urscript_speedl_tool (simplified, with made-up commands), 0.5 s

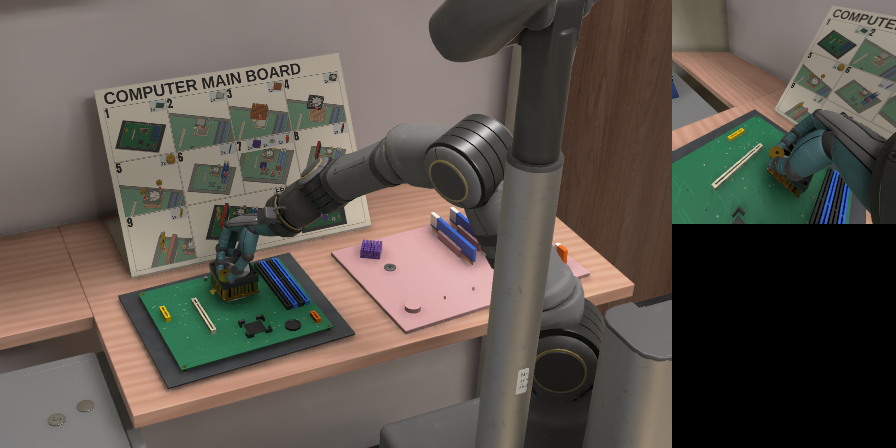R -152 890 1310, -39 86 -32, -64 0 77, 6, tips 12 26 104, 14 50 105, 6 38 53. Base. Camera 1831, 1 52 85, 100 -1 0

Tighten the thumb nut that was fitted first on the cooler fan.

speedl(in_tool([-0.002, -0.002, 0.003, -0.35, -0.01, 0.61]), a=5)
rq_move(255)
set_thumb([0.000, 0.000, 0.000])
set_index([0.000, 0.000, 0.000])
set_middle([0.000, 0.000, 0.000])
set_base([0.000, 0.000, 0.000])
